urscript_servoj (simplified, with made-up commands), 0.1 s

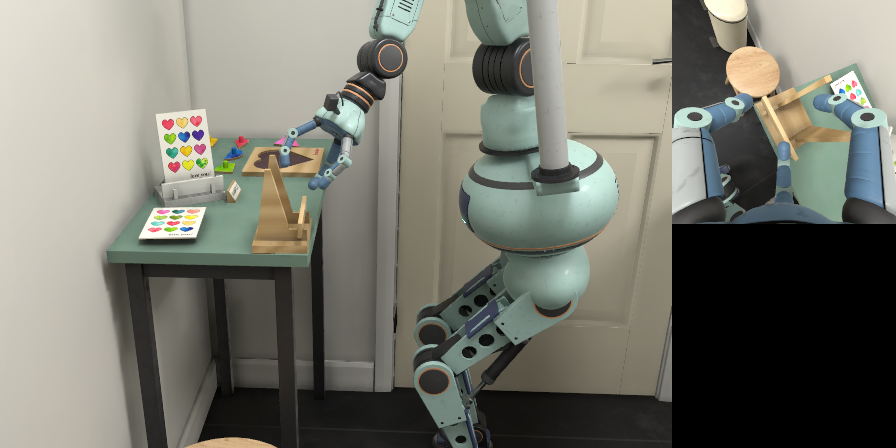R joints -44 10 135 15 -16 71, 337 350 133, 48 48 -74, 70 -72 -1, 77, tips 0 -47 146, 39 23 146, -40 23 146. Torso joints 220. Camera 124 1626 586, 12 -91 -39, -99 -12 -1
servoj([-0.7658, 0.1831, 2.3574, 0.2613, -0.2799, 1.2354])
rq_move(117)
set_thumb([0.000, -0.047, 0.146])
set_index([0.039, 0.023, 0.146])
set_middle([-0.040, 0.023, 0.146])
set_torso([0.220])

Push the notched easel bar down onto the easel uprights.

servoj([-0.7050, 0.1390, 2.2610, 0.1332, 0.0262, 1.3464])
rq_move(103)
set_thumb([0.000, -0.050, 0.147])
set_index([0.044, 0.026, 0.146])
set_middle([-0.044, 0.026, 0.146])
